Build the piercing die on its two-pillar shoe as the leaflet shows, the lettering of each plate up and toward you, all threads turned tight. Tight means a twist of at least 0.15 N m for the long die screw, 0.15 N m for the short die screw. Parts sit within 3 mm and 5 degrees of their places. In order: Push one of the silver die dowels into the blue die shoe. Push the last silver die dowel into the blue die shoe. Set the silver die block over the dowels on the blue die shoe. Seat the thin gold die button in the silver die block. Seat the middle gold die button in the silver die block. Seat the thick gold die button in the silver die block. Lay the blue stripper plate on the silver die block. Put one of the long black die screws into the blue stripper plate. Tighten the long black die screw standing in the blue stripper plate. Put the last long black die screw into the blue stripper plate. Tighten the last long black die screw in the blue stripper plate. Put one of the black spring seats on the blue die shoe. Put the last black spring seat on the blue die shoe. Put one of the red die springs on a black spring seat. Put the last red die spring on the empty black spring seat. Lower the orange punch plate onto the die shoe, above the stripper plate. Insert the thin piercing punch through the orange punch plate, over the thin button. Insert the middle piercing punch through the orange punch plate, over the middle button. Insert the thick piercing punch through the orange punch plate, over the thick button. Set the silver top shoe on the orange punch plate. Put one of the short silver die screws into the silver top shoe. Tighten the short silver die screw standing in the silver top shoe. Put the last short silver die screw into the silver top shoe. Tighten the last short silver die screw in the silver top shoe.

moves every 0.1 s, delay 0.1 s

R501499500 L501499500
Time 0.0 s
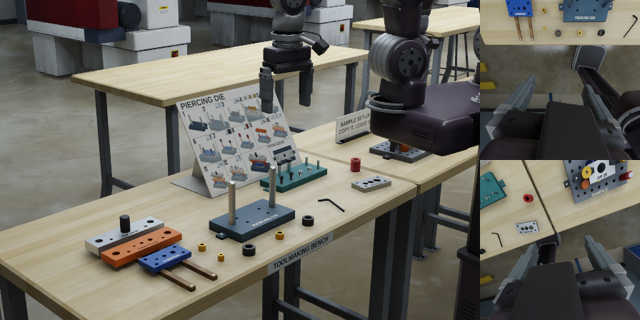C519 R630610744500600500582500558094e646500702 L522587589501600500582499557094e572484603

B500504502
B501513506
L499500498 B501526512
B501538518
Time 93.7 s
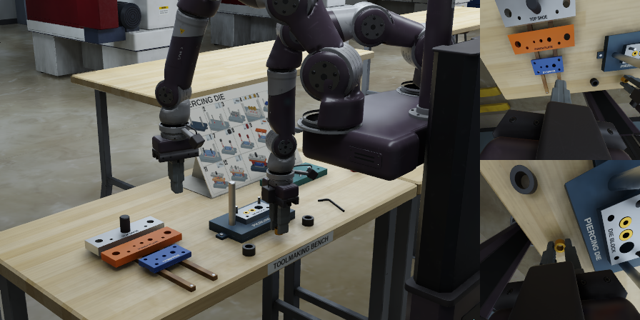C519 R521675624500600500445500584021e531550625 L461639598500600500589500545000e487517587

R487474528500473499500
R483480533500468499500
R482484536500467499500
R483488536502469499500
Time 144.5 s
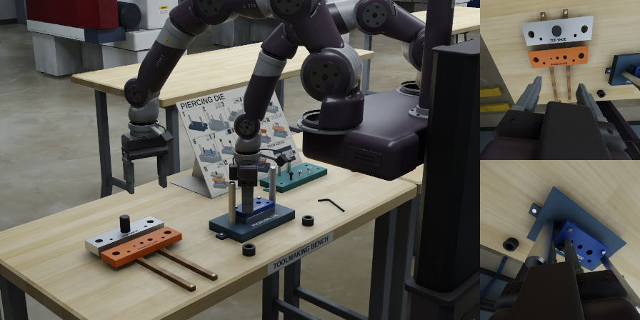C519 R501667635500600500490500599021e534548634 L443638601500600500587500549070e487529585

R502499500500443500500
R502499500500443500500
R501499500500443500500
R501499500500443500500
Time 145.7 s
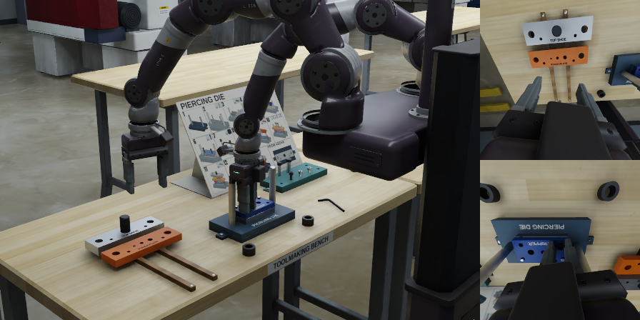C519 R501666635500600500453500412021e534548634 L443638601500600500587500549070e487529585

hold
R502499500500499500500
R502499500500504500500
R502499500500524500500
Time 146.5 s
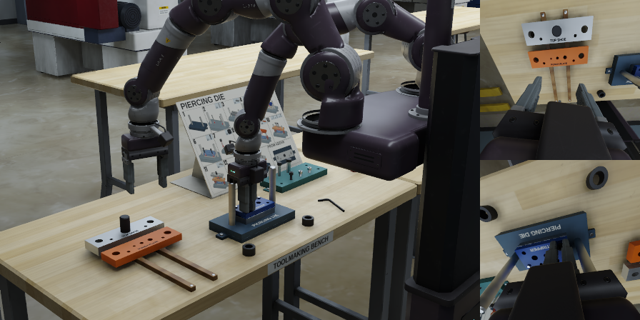C519 R501666635500600500419500441012e534548634 L443638601500600500587500549070e487529585

R502499500500557500500
R502499500500557500500
R502499500500557500500
R502499500500557500500
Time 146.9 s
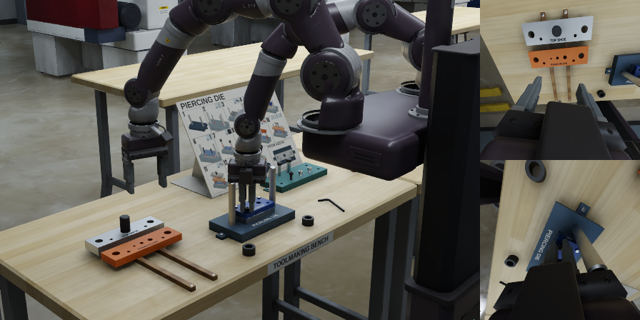C519 R501667635500600500403500522012e534548634 L443638601500600500587500549070e487529585

R502499500500557500500
R502499500500557500500
R502499500500557500500
R502499500500557500500
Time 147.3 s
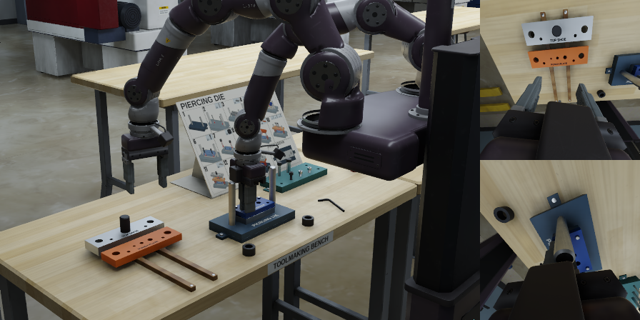C519 R501667635500600500453500588012e534548634 L443638601500600500587500549070e487529585

R502499500500557500500
R502499500500557500500
R502499501500557500500
R502499501500557500500
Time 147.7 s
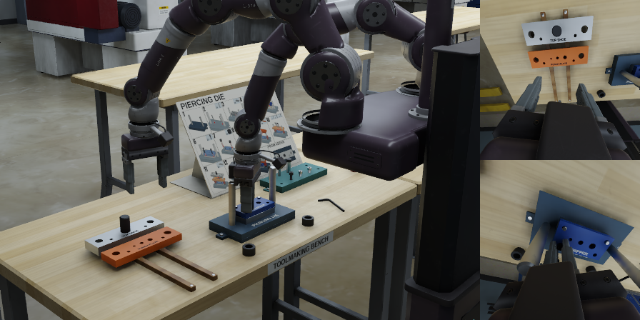C519 R501667635500600500535500594012e534548634 L443638601500600500587500549070e487529585

R502499501500557500500
R502499501500557500500
R502499501500557500500
R502499501500557500500
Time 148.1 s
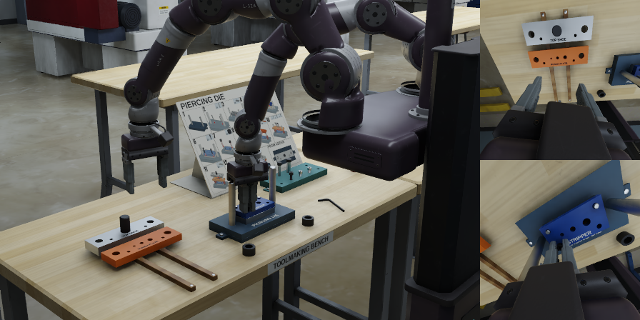C519 R501667635500600500593500536012e534548634 L443638601500600500587500549070e487529585

R502499501500557500500
R502499501500557500500
R502499501500554500510
R502499501500534500508
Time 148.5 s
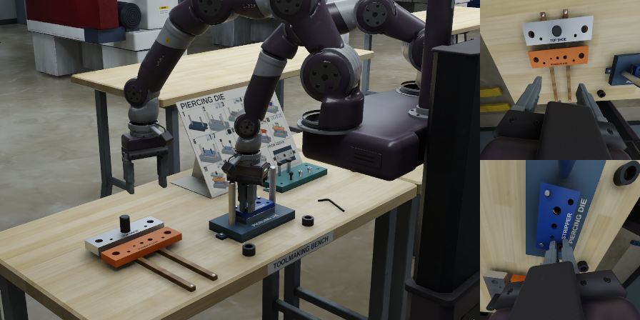C519 R501667635500600500593500463012e534548634 L443638601500600500587500549070e487529585

hold
hold
hold
R501499499500500500500
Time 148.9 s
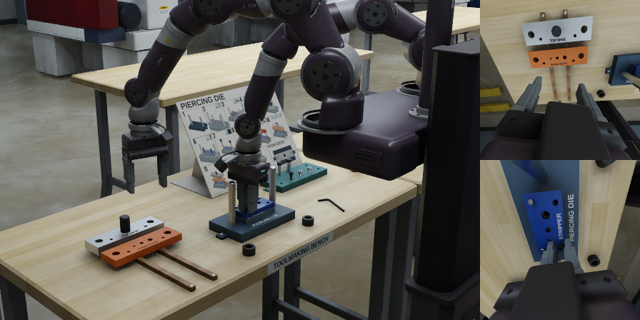C519 R501667635500600500578500437020e534548634 L443638601500600500587500549070e487529585

hold
hold
hold
R501499500500476500500
R501499500500453500500
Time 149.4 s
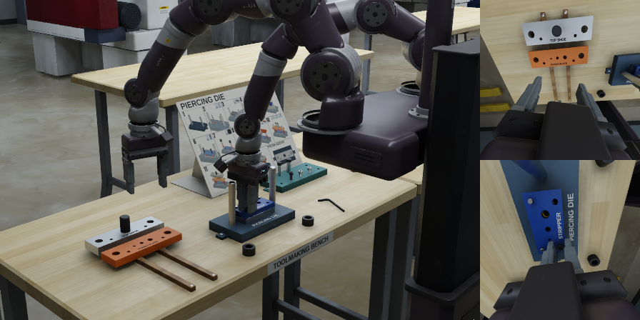C519 R501667635500600500577500437020e534548634 L443638601500600500587500549070e487529585

R502499500500444500500
R502499500500443500500
R501500500500443500500
R501500500500443500500
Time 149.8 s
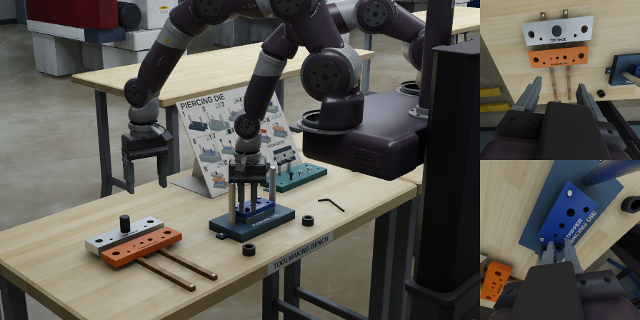C519 R501667635500600500600500508020e534548634 L443638601500600500587500549070e487529585

R502499500500443500500
R502499500500443500500
R502499500500443500500
R501499500500443500500
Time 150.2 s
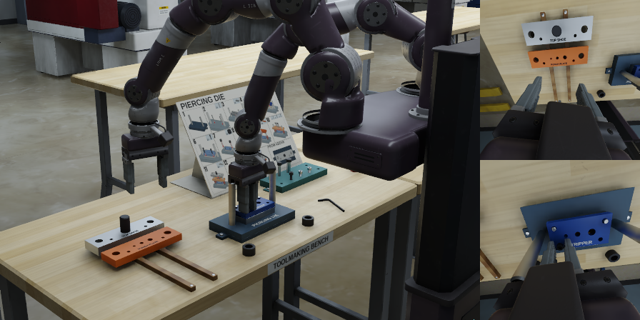C519 R501667635500600500560500580020e534548634 L443638601500600500587500549070e487529585

R501499500500443500500
R501499500500443500500
R502499500500443500500
R501499500500443500500
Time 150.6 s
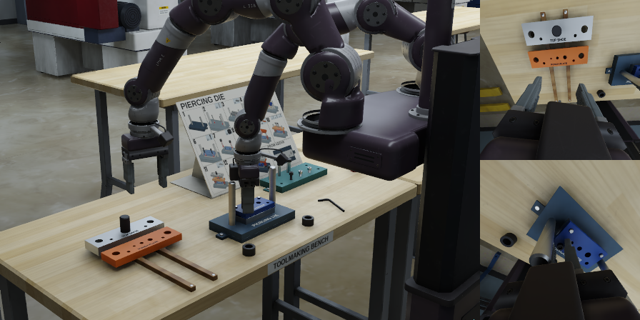C519 R501667635500600500479500598020e534548634 L443638601500600500587500549070e487529585

R501500500500443500500
R501500500500443500500
R502499500500443500500
R502499499500442500500
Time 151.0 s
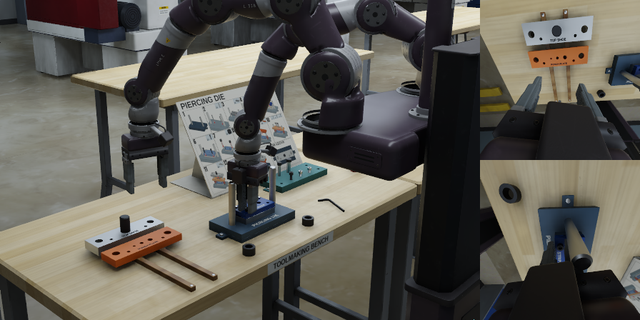C519 R501667635500600500413500549020e534548634 L443638601500600500587500549070e487529585

R502500499501443500500
R501500499500443500500
R501500500500443500500
R502500501500443500500
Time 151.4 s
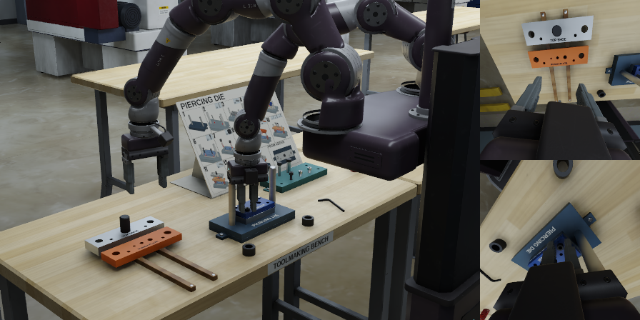C519 R501667635500600500406500466020e534548634 L443638601500600500587500549070e487529584

R502500501500443500500
R502500500500446500480
R502500499500466500500
hold
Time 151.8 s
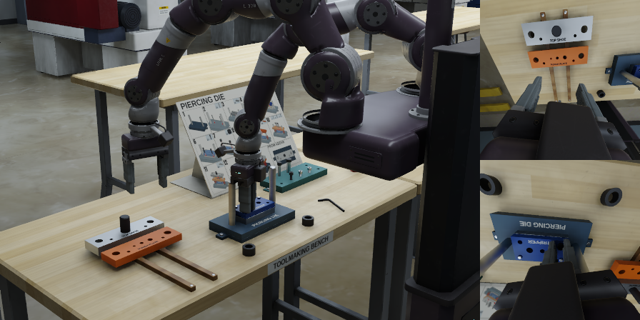C519 R501667635500600500461500408012e534548634 L443638601500600500587500549070e487529585

hold
R502500500500504500500
R502500500500524500500
R502500500500545500500
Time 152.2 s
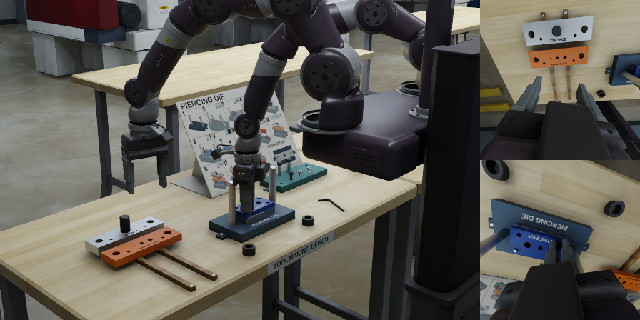C519 R501667635500600500470500405012e534548634 L443638601500600500587500549070e487529585

R502500500501556500500
R502500500501558500500
R502500500500558500500
R502500500499558500500
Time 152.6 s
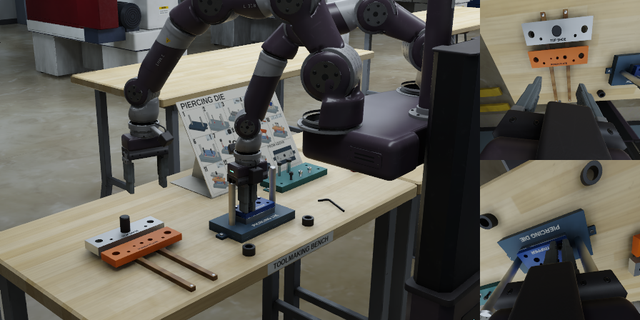C519 R501667635500600500413500450012e534548634 L443638601500600500587500549070e487529585

R502500500500557500500
R502500500500557500500
R502500500500558500500
R502500500499558500500
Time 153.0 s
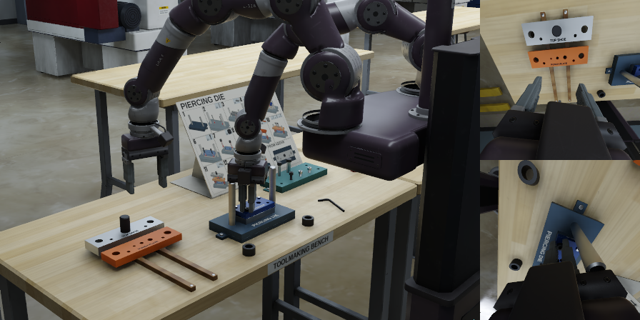C519 R501667635499600500405499532012e534548634 L443638601500600500587500549070e487529585

R502499500499557500500
R502499500500557500500
R502499500500557500500
R502499500500557500500
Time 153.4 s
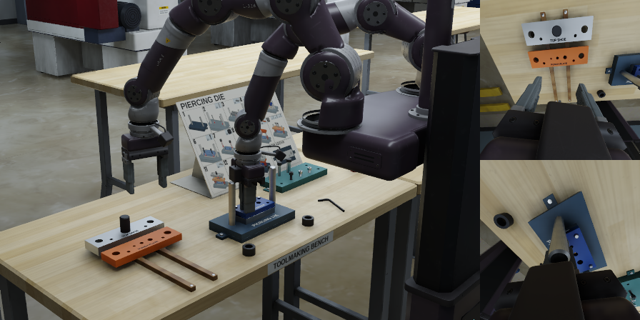C519 R501667635500600500462500593012e535548634 L443638601500600500587500549070e487529585

R502499500500557500500
R502499500500557500500
R502499500500557500500
R501500500498558499500
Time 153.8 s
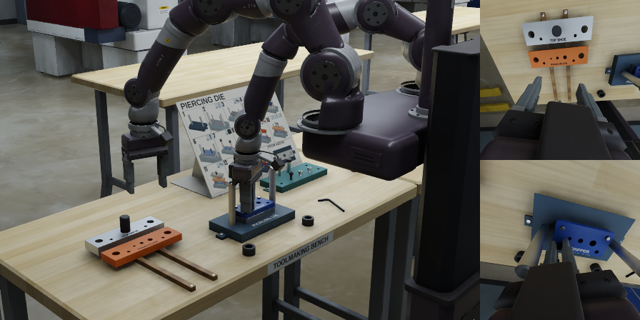C519 R501667635498600502544499590012e535548633 L443638601500600500587500549070e487529585

R501500501499558500500
R501500501499558500500
R501500501499557500500
R502500501500557500500
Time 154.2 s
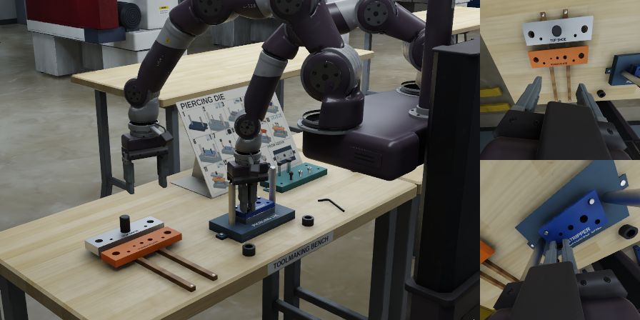C519 R501667635500600500597500525012e535548634 L443638601500600500587500549070e487529585

R502500501500557500500
R502500501500553500510
R502500501501534500508
hold
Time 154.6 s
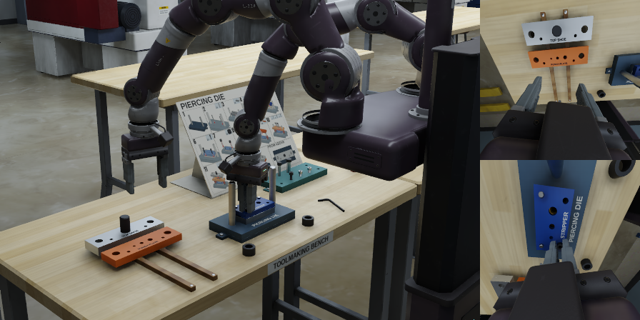C519 R501667635500600499584500446012e535548634 L443638601500600500587500549070e487529585

R501499500500502500500
hold
hold
R501499500500477500500
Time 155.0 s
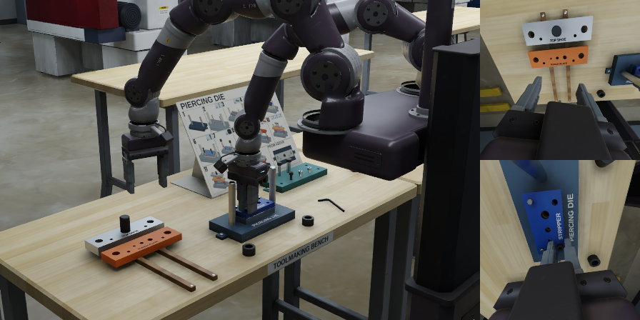C519 R501667635500600500577500437020e535549634 L443638601500600500587500549070e487529585

R501499500500455500500
R501499500500446500500
R502500498500445500500
R502500498500446500500
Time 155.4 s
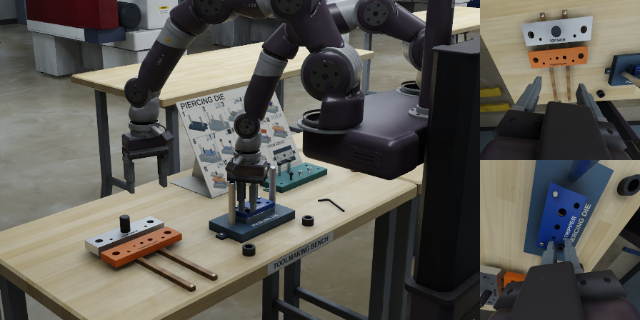C519 R501667636500600500599500484020e535548634 L443638602500600500587500549070e487529585

R501500500501446500500
R501500501501445500500
R502500501500446500500
R502500500500446499500
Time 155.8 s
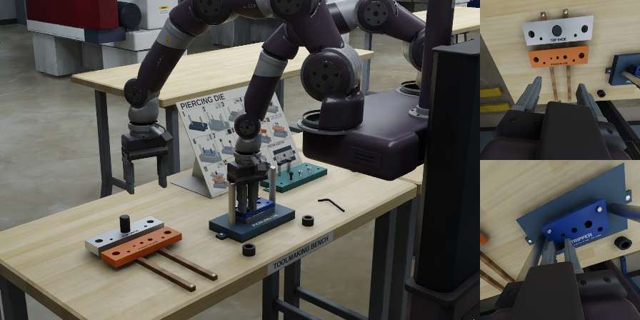C519 R501667635499600500580500561020e535548634 L443638601500600500587500549070e487529585

R502500499500446499500
R501500499500446500500
R501500500501446500500
R501499501501445500500
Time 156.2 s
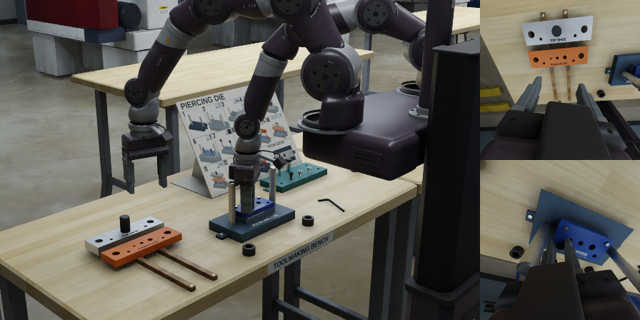C519 R501667635500600499512501599020e535549634 L443638601500600500587500549070e487529585

R502499500500449500480
R502499500500469500500
R501498500500489500500
hold
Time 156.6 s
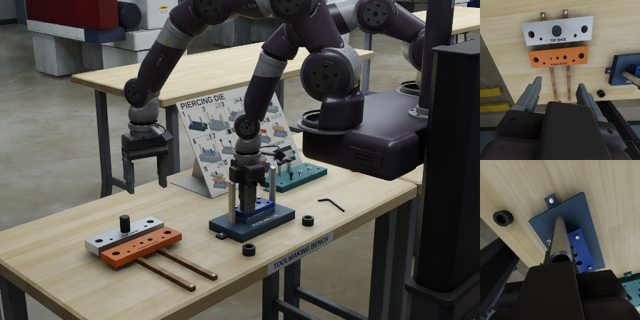C519 R501667635500600500447500585012e535549634 L443638601500600500587500549070e487529585

R502499500500504500500
R502499500500523500500
R502499500500543500500
R502498500500552501500
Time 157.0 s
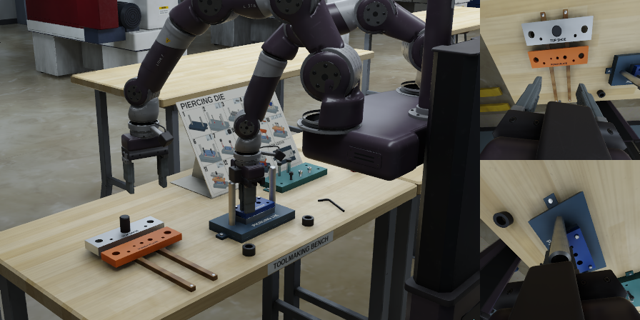C519 R501667635500600500458500591012e535549634 L443638601500600500587500549070e487529585

R502498500500553501500
R502498500500554500500
R502498500500554500500
R501499500500555500500
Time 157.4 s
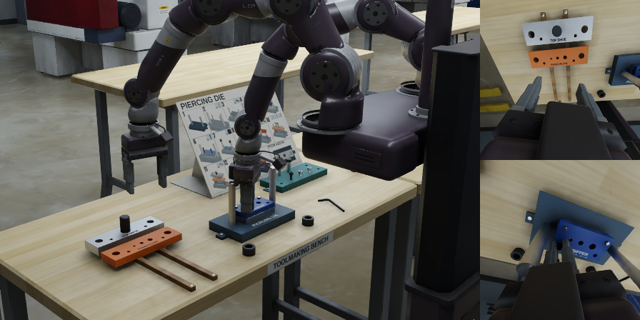C519 R501667635500600500534500594012e535548634 L443638601500600500587500549070e487529585

R500499501496557497500
R500499501498555499500
R501500502500555500500e496499501 Le500501500
R501500502500555500500
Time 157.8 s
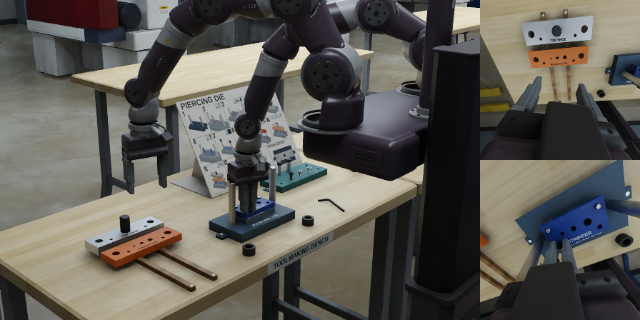C519 R501667635500600500587500549012e535548634 L443638601500600500587500549070e487529585

R501500502500554500500
R502500502500554500500
R502500502501551500510
R502500501501533500508
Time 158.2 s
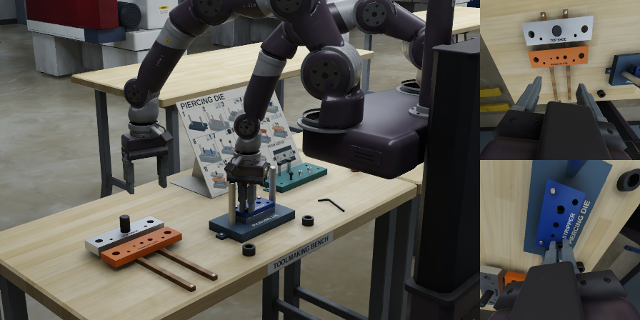C519 R501667635500600499592500462013e534548634 L443638601500600500587500549070e487529585

hold
hold
R501499500500500500500
hold
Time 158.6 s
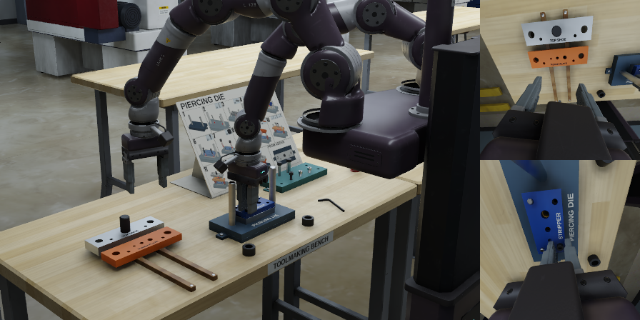C519 R501667635500600500577500437021e534548634 L443638601500600500587500549070e487529585

hold
hold
R502499500500475500500
R502499500500451500500
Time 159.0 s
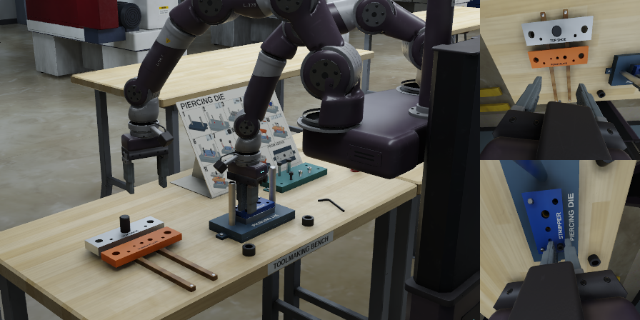C519 R501667635500600500577500437021e534548634 L443638601500600500587500549070e487529585

R502499500500442500500
R502500498500441500500
R501500499500441500500
R501500500501441500500
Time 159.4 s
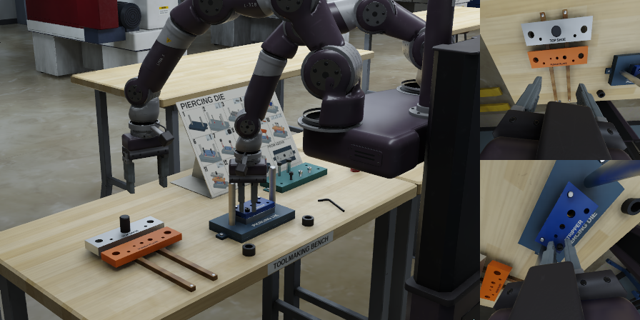C519 R501667635500600499599500510021e534548634 L443638601500600500587500549070e487529584

R502500500501441500500
R502500500500445500480
R502500500500466499500
R501500500501487499500
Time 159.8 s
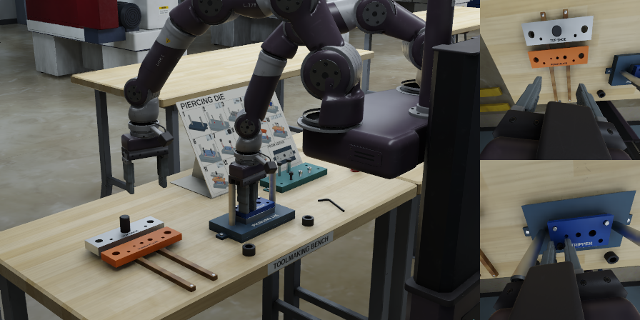C519 R501667635499600499558501582016e534548634 L443638601500600500587500549070e487529585

hold
R502500501501503500500
R502500501501524500500
R502500501501547499500
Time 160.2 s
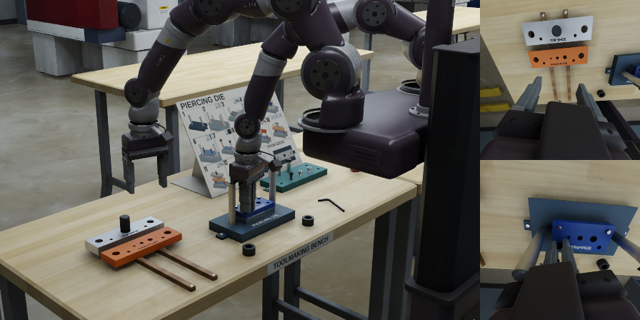C519 R501667635500600499549501587012e534548634 L443638601500600500587500549070e487529585

R502500501500558499500
R502500501499560500500
R502500501500560500500
R502500501500560500500
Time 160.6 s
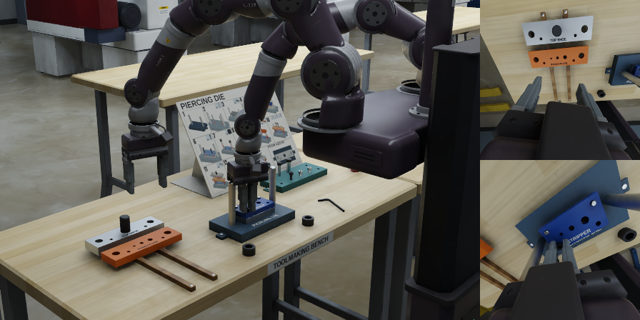C519 R501667635500600500596500529013e534548634 L443638601500600500587500549070e487529585

R502500500500560500500
R502500500500556500510
R502500500500536500508
hold
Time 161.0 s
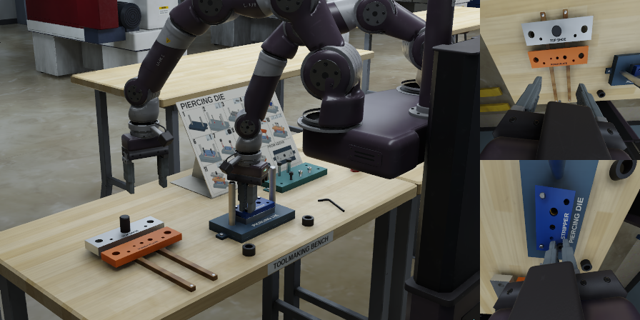C519 R501667635499600500585501447015e534548634 L443638601500600500587500549070e487529585

hold
R501499500500500500500
hold
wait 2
R502491500
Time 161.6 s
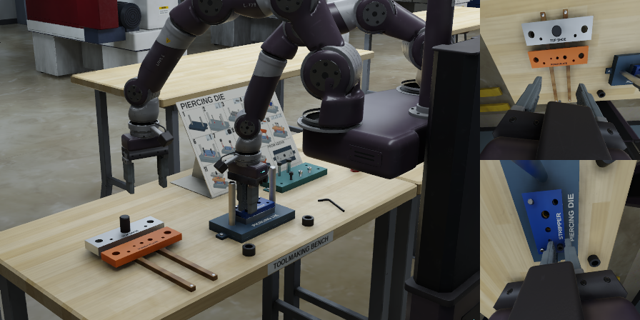C519 R501667635500600500578500437021e534548634 L443638601500600500587500549070e487529585

R502483502500499500500
R501480509500496500500
R502480519500492500509
R504485534500486500500
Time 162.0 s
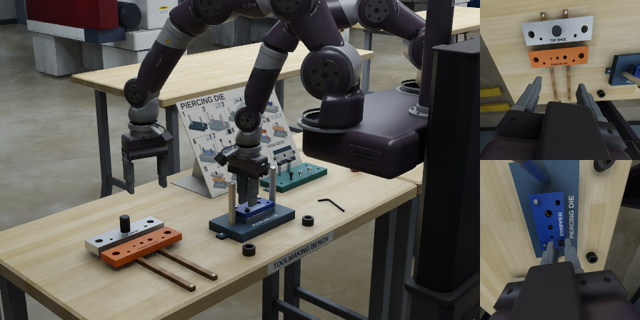C519 R501661637500600500579500439021e535543635 L443638601500600500587500549070e487529585

R506492546500480499500
R508497551500475500500
R511499551500472500500
R514500550500469500500
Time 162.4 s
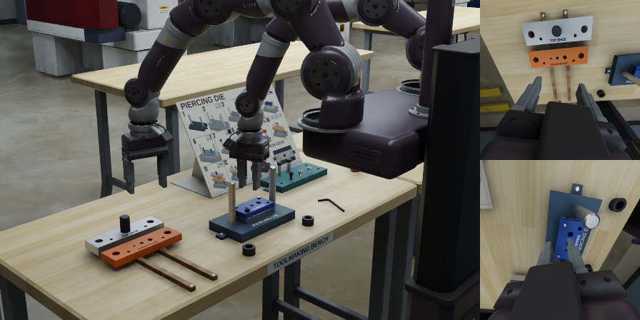C519 R503657655500600500593500463030e538540647 L443638601500600500587500549070e487529585

R516500549501466500500
R518500547501465500500
R520500546501465500500
R522500546501465500500
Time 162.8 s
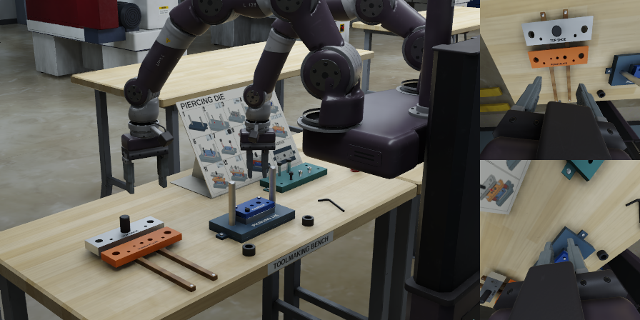C519 R509657676500600499599500511030e542540661 L443638601500600500587500549070e487529584

R524500545501465500500
R527500544500467500500
R530500544500469500500
R532501543501472500500
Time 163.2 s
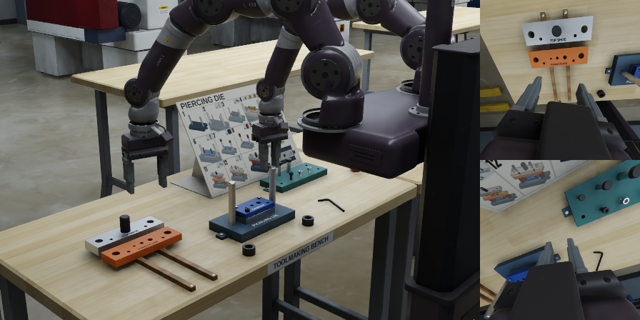C519 R519658695500600499581501558030e549541674 L443638601500600500587500549070e487529584

R533504539501475500500
R529510532501481500500
R523515524501487499500
R514516513501492499500
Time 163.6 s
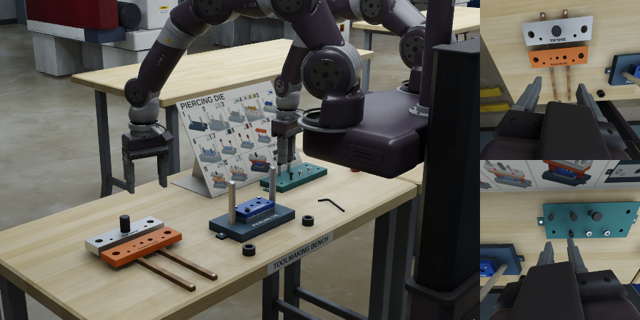C519 R532660711499600499555501583030e558544685 L443638601500600500587500549070e487529584

R505513504
R501508500
R501504499
hold
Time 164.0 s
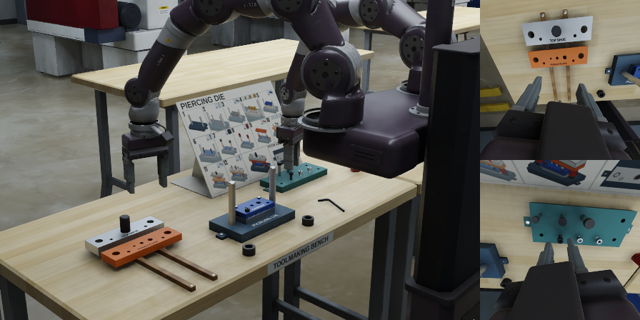C519 R536666715500600500549500587030e560549688 L443638602500600500587500549070e487529584

R501500499
hold
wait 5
R500499499
hold
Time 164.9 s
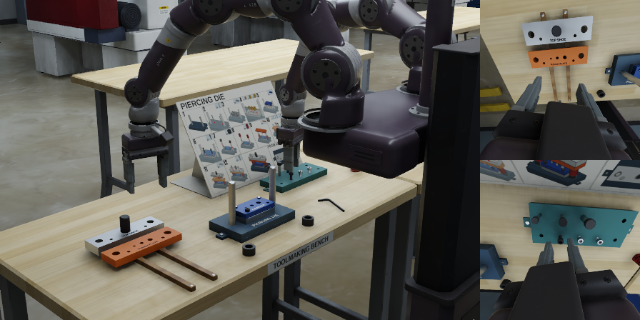C519 R535666715500600500549500587030e560550688 L443638601500600500587500549070e487529584

hold
hold
R501505500
R501511501
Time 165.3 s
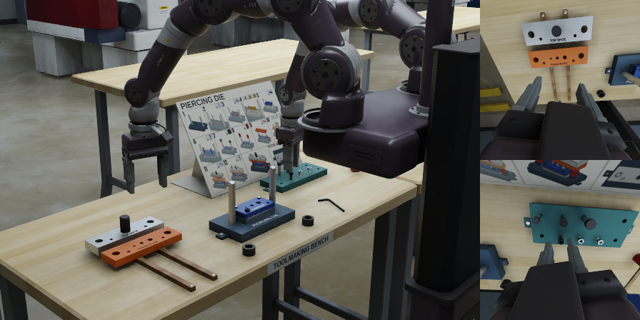C519 R535667715500600500549500587030e559550688 L443638601500600500587500549070e487529584

R501512501
R501508501
R501504500
hold
